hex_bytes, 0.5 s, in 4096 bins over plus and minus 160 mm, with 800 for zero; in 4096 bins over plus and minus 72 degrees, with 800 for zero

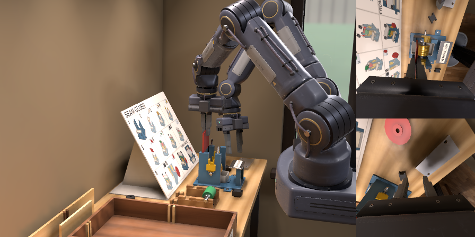R 212 480 1696, 9 98 -19, 90 0 44, 36. L 98 380 1556, 1 100 4, 97 0 -26, 3. Base. Camera 552, 0 21 98, 100 -2 0

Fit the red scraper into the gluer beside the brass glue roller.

800800800800800800AD581B8088A08067B4805FFF800800800
